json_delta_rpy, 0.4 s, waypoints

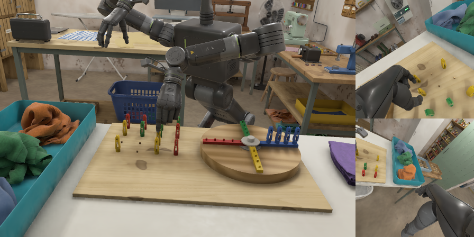R 437 -186 273, 0 0 -100, 100 0 0, 96, tips 15 -12 123, 21 106 124, 4 106 125, -13 107 122, -28 104 102. L 606 208 88, 10 -13 -99, -81 -59 0, 22, tips 15 -21 124, 15 -73 126, 6 -44 74, -10 -40 66, -22 -39 60. Base. Camera 1253 773 510, -72 -55 -42, -62 78 4

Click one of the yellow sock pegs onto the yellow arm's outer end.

{"right": {"position": {"x": 0.1, "y": -0.2, "z": -0.1}}, "left": {"position": {"x": -0.5, "y": -0.1, "z": -44.1}, "rotation": {"roll": 0.1, "pitch": 0.2, "yaw": 0.5}, "grip": 0.12, "thumb": {"thumb_x": 0.1, "thumb_y": -7.0, "thumb_z": 0.0}, "index": {"index_x": 0.1, "index_y": 9.1, "index_z": 0.1}, "middle": {"middle_x": 0.0, "middle_y": -0.1, "middle_z": 0.2}, "ring": {"ring_x": 0.0, "ring_y": 0.1, "ring_z": -0.3}, "little": {"little_x": 0.4, "little_y": -0.5, "little_z": -0.4}}}
